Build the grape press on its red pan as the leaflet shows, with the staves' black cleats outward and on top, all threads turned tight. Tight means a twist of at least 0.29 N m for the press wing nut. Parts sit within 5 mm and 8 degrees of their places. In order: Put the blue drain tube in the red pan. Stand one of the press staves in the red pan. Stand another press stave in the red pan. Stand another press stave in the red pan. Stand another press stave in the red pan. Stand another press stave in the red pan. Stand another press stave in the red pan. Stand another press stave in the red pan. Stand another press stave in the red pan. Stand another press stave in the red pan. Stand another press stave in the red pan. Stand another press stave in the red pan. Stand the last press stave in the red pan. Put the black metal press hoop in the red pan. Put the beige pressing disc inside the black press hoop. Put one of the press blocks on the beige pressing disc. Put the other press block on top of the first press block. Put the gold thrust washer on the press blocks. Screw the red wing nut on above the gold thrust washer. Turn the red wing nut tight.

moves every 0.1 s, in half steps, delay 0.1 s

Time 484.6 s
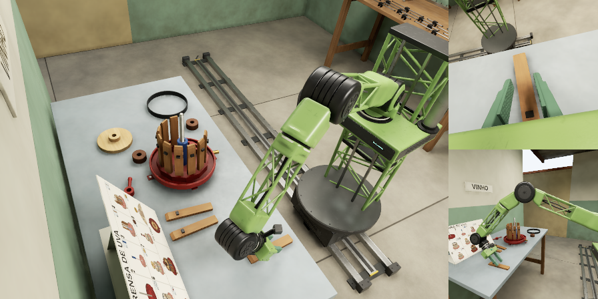C545 R562752395561571536551501414039e581629436

R503516502
R502508501
R502504501499500502476
hold
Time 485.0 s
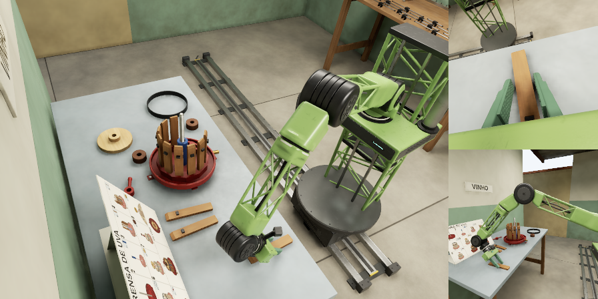C545 R563755396561571536551501414039e580631436

hold
hold
hold
hold
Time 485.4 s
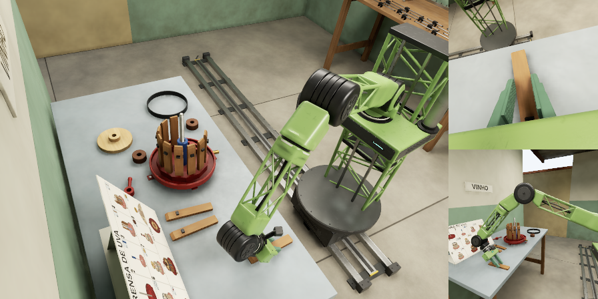C545 R563756396560571536551501414029e581631436

R500498500
R500482500
R498464503499500502500
R484450525491500511500
